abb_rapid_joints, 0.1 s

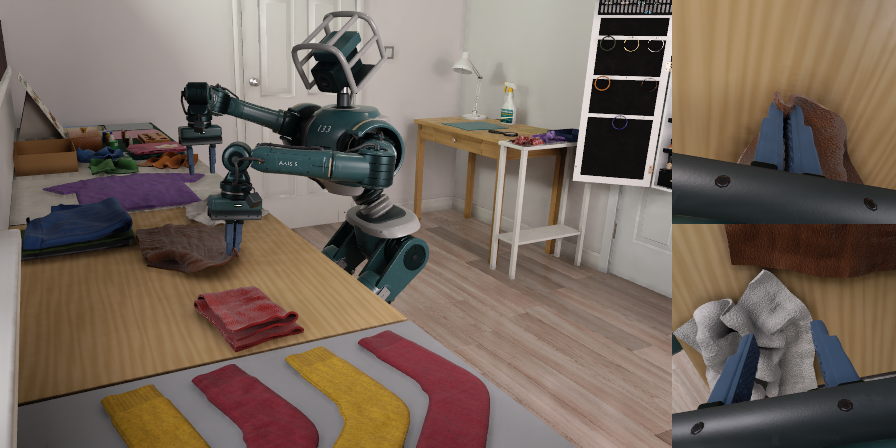R joints 109 15 -88 83 108 -99 -18, 460 -23 963, 0 0 -100, 100 -5 0, 46. L joints 100 62 -94 87 92 -90 -69, 510 385 868, 10 1 -99, 99 -8 10, 4. Torso joints 244. Base. Camera 899 1634 1337, -44 -85 -30, -89 46 1
T_ROB_R: MoveAbsJ [109.2,15.4,-88.4,83.0,107.5,-98.8,-18.1], vmax, fine, tool0;
T_ROB_R: g_MoveTo 46.2;
T_ROB_L: MoveAbsJ [100.0,62.1,-93.8,87.5,91.6,-90.2,-69.5], vmax, fine, tool0;
T_ROB_L: g_MoveTo 4.2;
Set_torso [243.9];
Set_base [0.0,0.0,0.0];

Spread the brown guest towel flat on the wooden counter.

T_ROB_R: MoveAbsJ [108.1,14.1,-88.9,84.5,106.4,-96.8,-14.7], vmax, fine, tool0;
T_ROB_L: MoveAbsJ [100.0,62.1,-93.8,87.4,91.6,-90.2,-69.3], vmax, fine, tool0;
T_ROB_L: g_MoveTo 0.0;
Set_base [0.0,0.1,0.0];
